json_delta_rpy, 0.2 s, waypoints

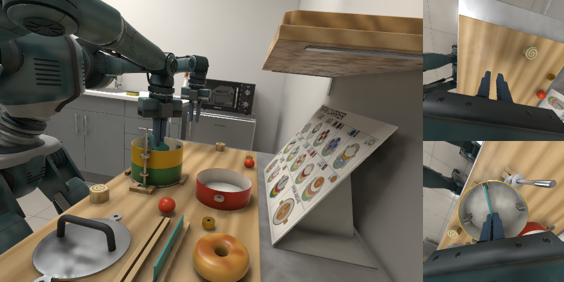R 409 3 939, 0 0 -100, 70 71 0, 2. L 434 302 963, 1 0 -100, 100 0 1, 14. Base. Camera 650 -600 1127, -14 96 -26, 98 18 11

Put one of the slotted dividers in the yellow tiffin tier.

{"right": {"position": {"x": 0.0, "y": 0.0, "z": -10.9}, "grip": 0.00}, "base": {"forward": 0.2, "left": 0.0, "turn_left": 0.0}}
